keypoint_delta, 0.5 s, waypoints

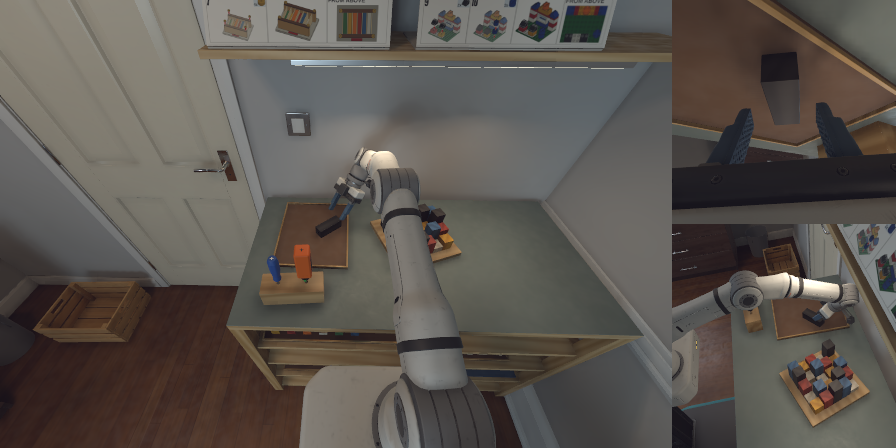R 5 675 711, -46 82 -34, 61 2 -79, 58. Base. Camera 755, 0 72 69, 100 0 0

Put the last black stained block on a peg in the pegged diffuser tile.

R494554499501499497503499499 B500500500
